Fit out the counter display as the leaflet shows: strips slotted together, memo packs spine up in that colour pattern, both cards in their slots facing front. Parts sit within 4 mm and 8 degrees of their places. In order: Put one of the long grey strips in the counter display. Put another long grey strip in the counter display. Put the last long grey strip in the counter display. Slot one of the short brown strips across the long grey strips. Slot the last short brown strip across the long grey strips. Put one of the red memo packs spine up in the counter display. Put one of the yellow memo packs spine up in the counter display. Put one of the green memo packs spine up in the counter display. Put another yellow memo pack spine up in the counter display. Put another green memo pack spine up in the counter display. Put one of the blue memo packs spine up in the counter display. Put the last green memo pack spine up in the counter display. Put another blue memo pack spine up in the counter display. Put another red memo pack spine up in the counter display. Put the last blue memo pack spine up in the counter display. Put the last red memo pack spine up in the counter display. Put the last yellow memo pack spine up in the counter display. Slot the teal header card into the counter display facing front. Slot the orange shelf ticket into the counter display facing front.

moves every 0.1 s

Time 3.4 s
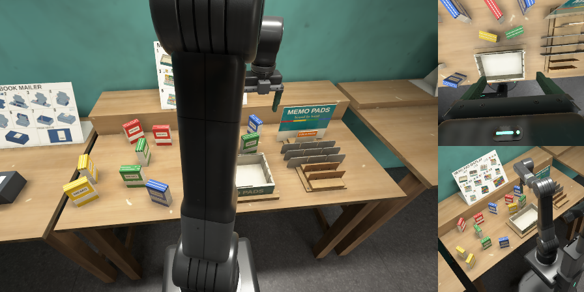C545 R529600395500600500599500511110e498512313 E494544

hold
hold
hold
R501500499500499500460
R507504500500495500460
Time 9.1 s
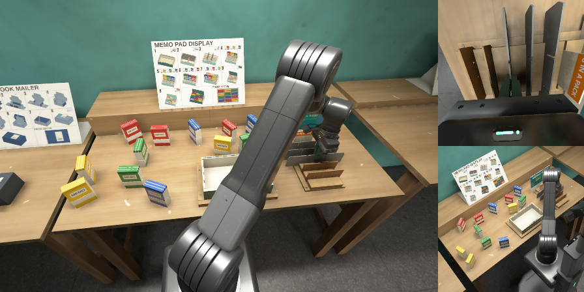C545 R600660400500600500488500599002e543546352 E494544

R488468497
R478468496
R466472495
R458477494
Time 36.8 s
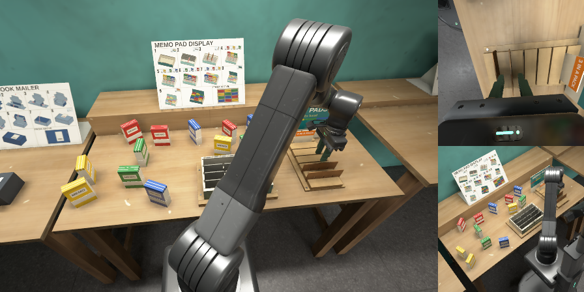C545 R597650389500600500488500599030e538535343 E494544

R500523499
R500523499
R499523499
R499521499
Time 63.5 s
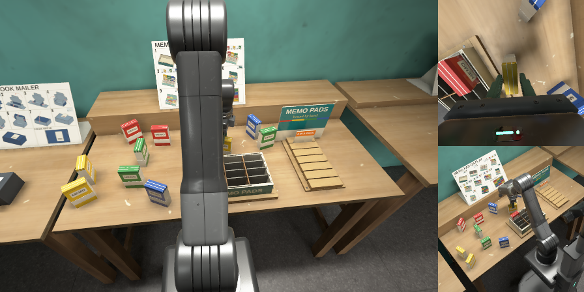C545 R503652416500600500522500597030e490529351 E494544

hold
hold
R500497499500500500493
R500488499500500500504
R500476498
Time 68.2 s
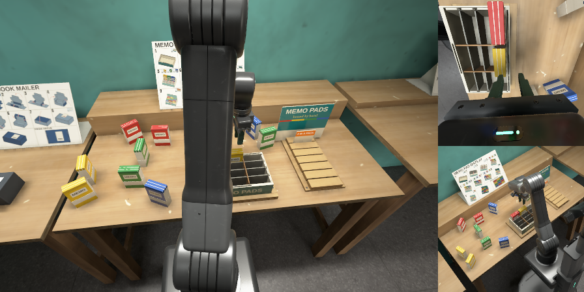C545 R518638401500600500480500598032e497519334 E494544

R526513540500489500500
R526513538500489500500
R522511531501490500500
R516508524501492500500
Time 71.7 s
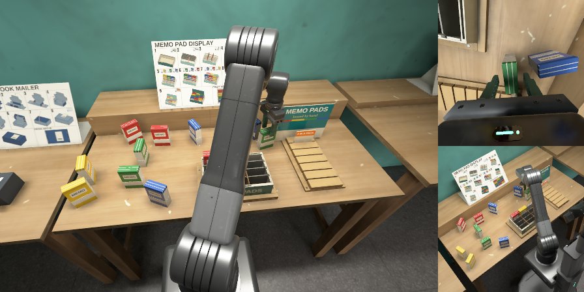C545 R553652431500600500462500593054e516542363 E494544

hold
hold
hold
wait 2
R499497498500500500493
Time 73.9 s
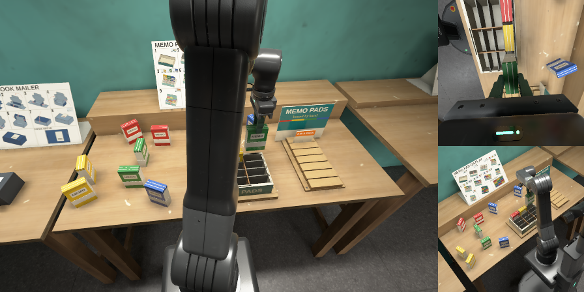C545 R533619395500600500488500599030e501515322 E494544

hold
hold
R499512499
R499524499
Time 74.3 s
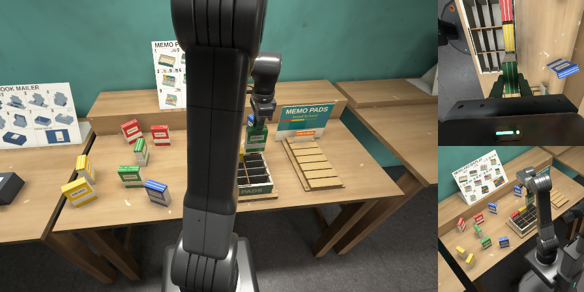C545 R533623395500600500488500599030e501515323 E494544

R500527500
R500523499
R500518499
R499516499
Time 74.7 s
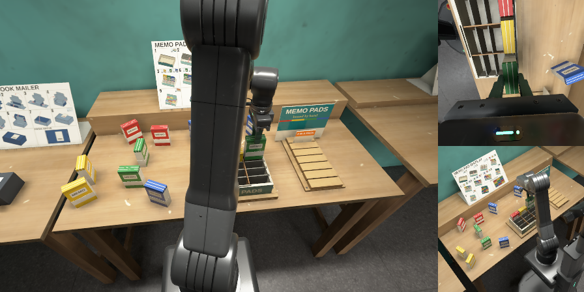C545 R533633396500600500488500599030e502517328 E494544

R499516499
R499519499
R500521499
R500521500
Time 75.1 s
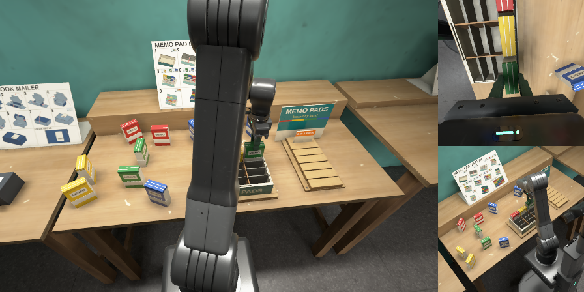C545 R533642396500600500488500599030e503520334 E494544

R500520500
R499518499
R499511499
R499503499
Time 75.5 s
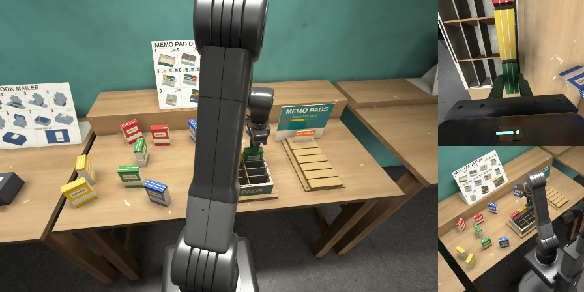C545 R533648396500600500488500599030e504522339 E494544

hold
hold
R500499499501500500510
hold
R500492499
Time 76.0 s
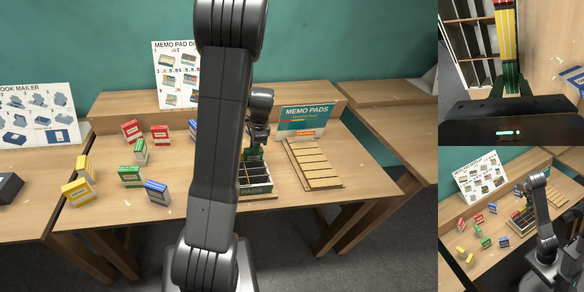C545 R533648396500600501488499599030e504522339 E494544

R499479499
R493471497
R483471495500499500492
R470480492499497500514
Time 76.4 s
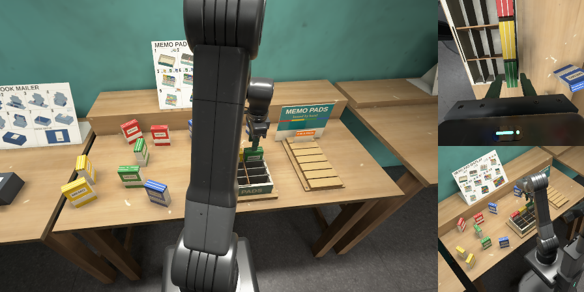C545 R530638395500600501487499599040e501518331 E494544

R458492489499496500500
R450500487500495500500
R447503486500495501500
R447503487500495501500
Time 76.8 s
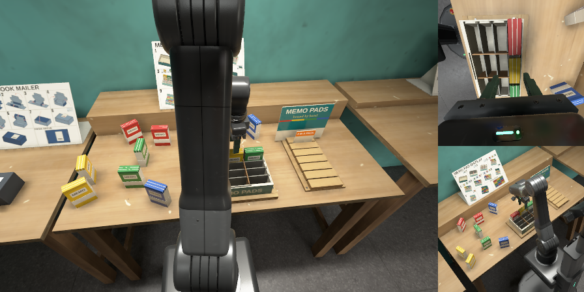C545 R510637390500600501481499598054e494515324 E494544

R447503487500495500500
R447503487500495500500
R447503487500494501500
R447503487500494501500
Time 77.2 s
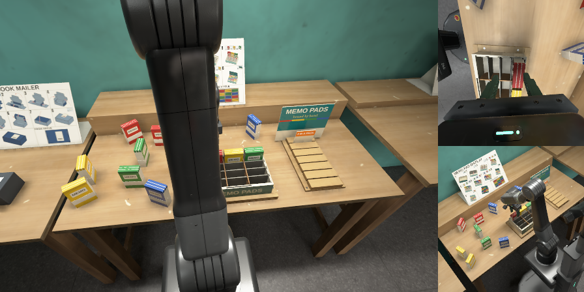C545 R488638385501600501473500596054e486514319 E494544

R447503487500495501500
R447502487500495501500
R447502487500495501500
R447503487500495501500
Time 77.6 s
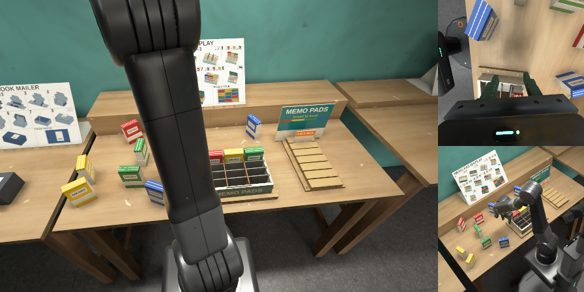C545 R465640379500600501465499594054e479514316 E494544

R447503487500495501500
R447503488500495501500
R447503488499495500500
R448503487499495500500
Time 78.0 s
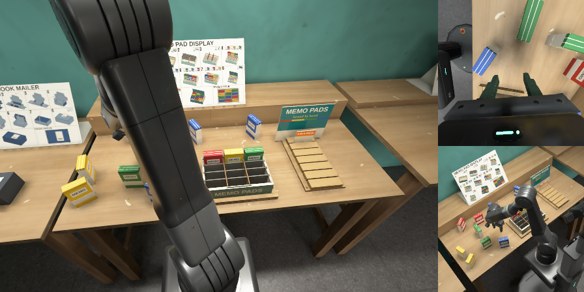C545 R442641373501600500459500591054e470515316 E494544

R447503487500495501500
R447503488500494501500
R447503488500494501500
R447503488500495501500
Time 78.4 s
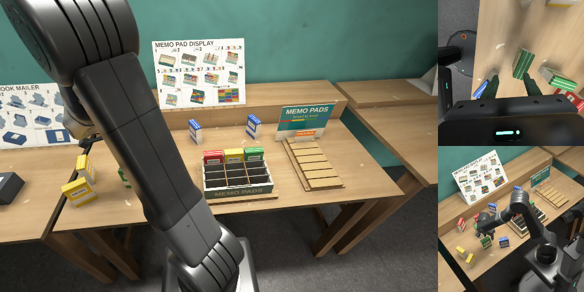C545 R420642368501600501451500587054e459518315 E494544

R448503487500495501500
R448503488500495501500
R448502488499495501500
R448502488499495501500
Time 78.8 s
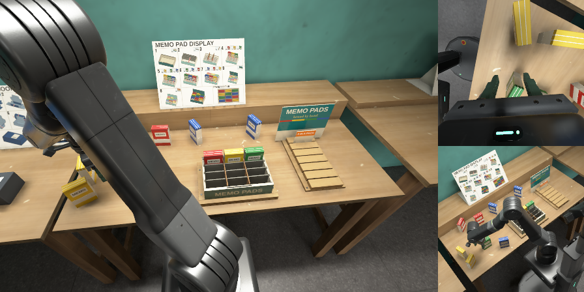C545 R400644363501600501446500584054e447523315 E494544

R448503487500495500500
R454503488500495500500
R463502491500496501500
R477500495
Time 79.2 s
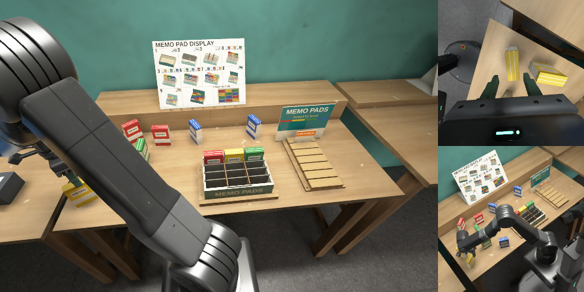C545 R379645358501600500440501580054e436530314 E494544

R490500497500499501500
hold
hold
hold
hold
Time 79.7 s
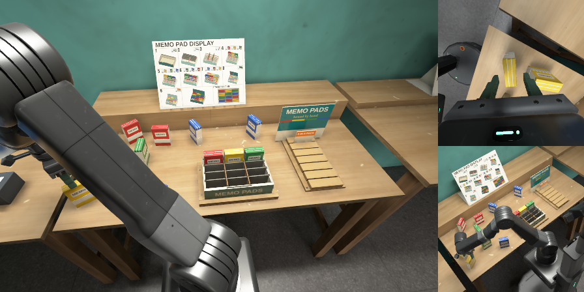C545 R374645356500600500438500579054e435531313 E494544

hold
R503499500
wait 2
R501499500
hold
R501500500
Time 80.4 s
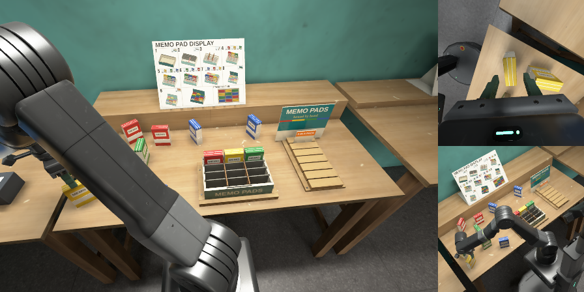C545 R375645357500600500438500579054e435530313 E494544

R501505499
R500512498500501500500
R500515498
R500515498500501500500
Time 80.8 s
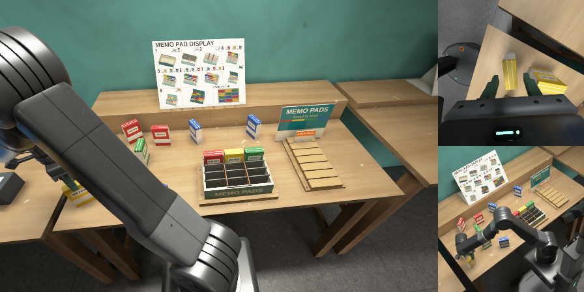C545 R375650356500600500439500579054e433532314 E494544

R501509499
R501503499
hold
R501499499500500500471
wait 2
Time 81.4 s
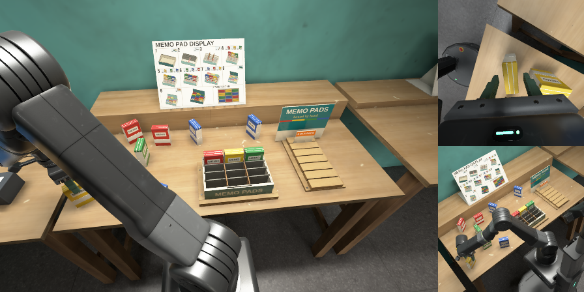C545 R375652356500600500440500580054e432533314 E494544

hold
hold
hold
R501498500
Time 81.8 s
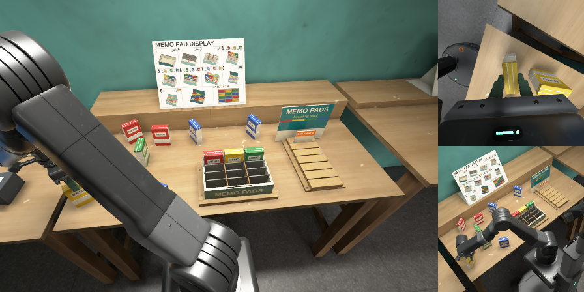C545 R375652356500600500440500580030e432533314 E494544

R502488500
R505475501500501500493
R514466502500503500504
R524464504500504501500
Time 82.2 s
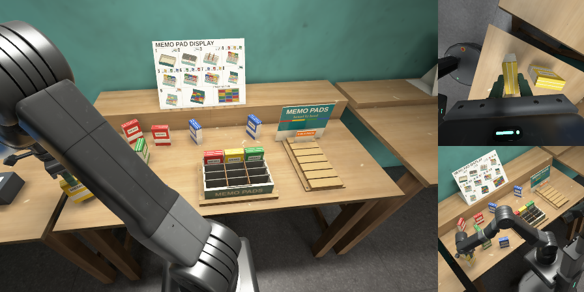C545 R377644357500600500441500581030e437529313 E494544

R532463506501505501500
R538462506501505500500
R541465507500506500500
R542469507500506500500
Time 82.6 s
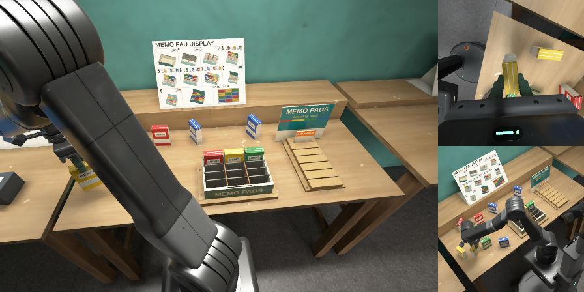C545 R390630359499600501447499585030e453520310 E494544

R545478508501506500500
R549486509501506500500
R552492510500506500500
R553495510500506500500
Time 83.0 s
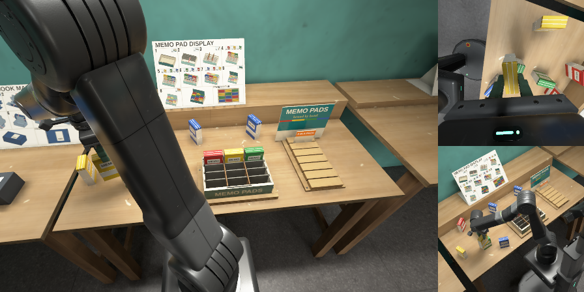C545 R412622364499600501456498590030e468514306 E494544

R554497510501506499500
R554497510501506499500
R554497510501507500500
R555497510501507500500
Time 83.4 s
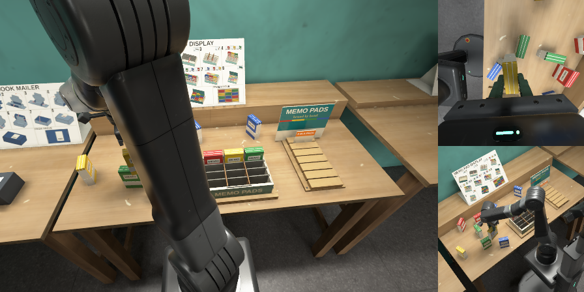C545 R435621368499600502465497593030e479511303 E494544

R555496510501506500500
R554496510501506500500
R554497510501506499500
R554497511501506499500
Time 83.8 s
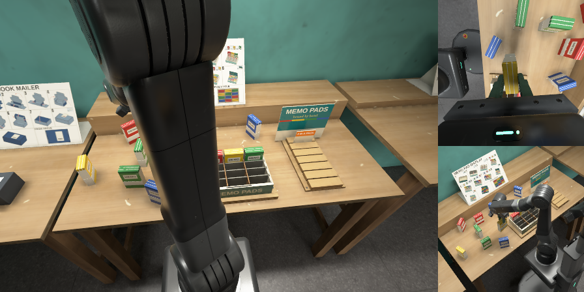C545 R458619373498600504473496596030e487510299 E494544

R552498511500506499500
R551498510500506500500
R551499510501506500500
R550499510501506499500
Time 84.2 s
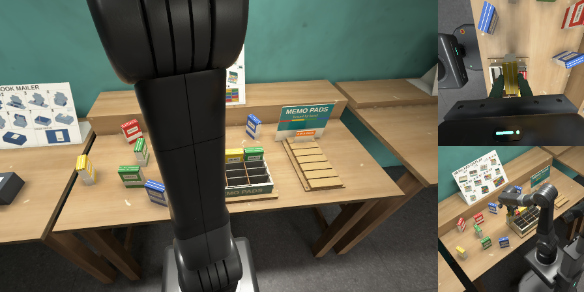C545 R480619377498600504482496598030e490510298 E494544

R543500509501505499500
R534500507501504499500
R519500504
R507500502
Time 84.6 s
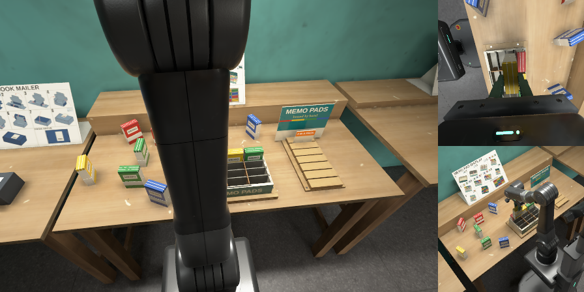C545 R494619380499600505488495599030e492510300 E494544

R500500500500500500500
R500499500
R500500500
R500510500
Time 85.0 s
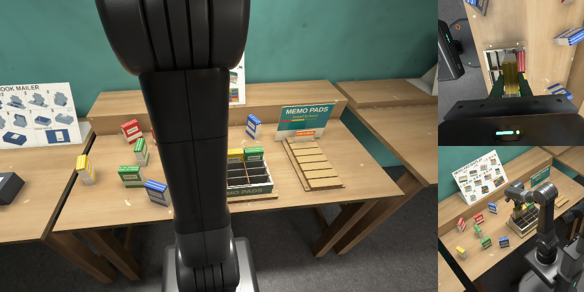C545 R495619381499600505488495599030e492510300 E494544

R499522499
R500527500
R500524500500500499500
R500519499
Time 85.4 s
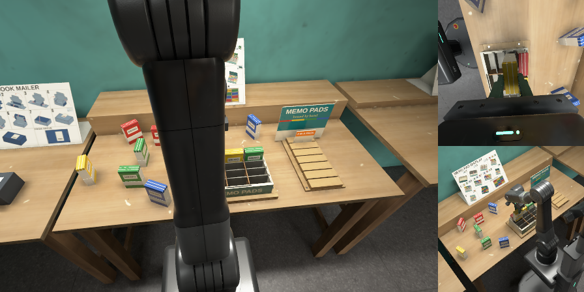C545 R495630380500600505488495599030e490511308 E494544

R500516499
R500516500
R500519500
R500521499
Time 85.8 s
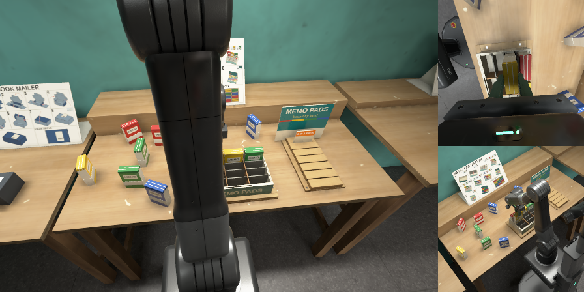C545 R495638381500600505488495599030e489512314 E494544

R500522499
R500521500
R500519500
R500511500
